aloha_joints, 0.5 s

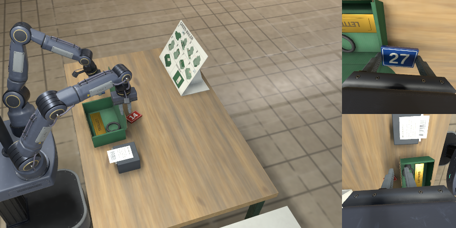R joints -17 33 -4 60 -17 92 -74, 540 -170 252, 0 0 -100, -100 3 0, 26. L joints -16 22 -8 101 -22 53 14, 481 187 122, 17 -1 -99, 10 100 0, 84. Torso joints 430. Base. Camera 295 -1240 1350, 29 64 -72, 92 -38 3
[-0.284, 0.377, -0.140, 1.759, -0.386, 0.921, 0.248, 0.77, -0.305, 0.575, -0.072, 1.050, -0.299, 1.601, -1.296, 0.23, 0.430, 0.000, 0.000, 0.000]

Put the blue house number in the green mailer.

[-0.526, 0.526, -0.111, 1.686, -0.405, 0.954, 0.618, 0.68, -0.306, 0.575, -0.072, 1.050, -0.300, 1.601, -1.295, 0.23, 0.430, 0.000, 0.000, 0.000]
